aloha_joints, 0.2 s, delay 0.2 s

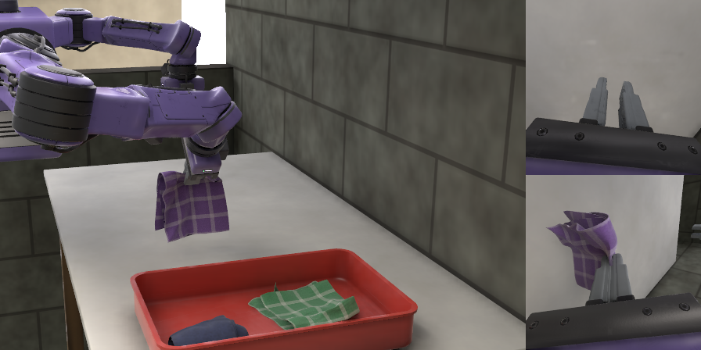R joints 61 91 105 133 -41 -62 41, 356 -186 164, 0 72 -70, 0 69 72, 3. L joints 93 63 85 118 -55 -106 -1, 443 232 162, -1 0 -100, 100 1 -1, 20. Torso joints 762. Base. Camera 26 -1511 550, 32 91 -27, 94 -33 1
[1.628, 1.094, 1.486, 2.058, -0.968, -1.854, -0.014, 0.21, 1.070, 1.587, 1.833, 2.315, -0.710, -1.082, 0.719, 0.03, 0.762, 0.000, 0.000, 0.000]

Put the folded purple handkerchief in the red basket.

[1.628, 1.094, 1.486, 2.057, -0.969, -1.853, -0.015, 0.21, 1.103, 1.861, 1.777, 2.290, -0.448, -1.251, 0.466, 0.00, 0.762, 0.000, 0.000, 0.000]
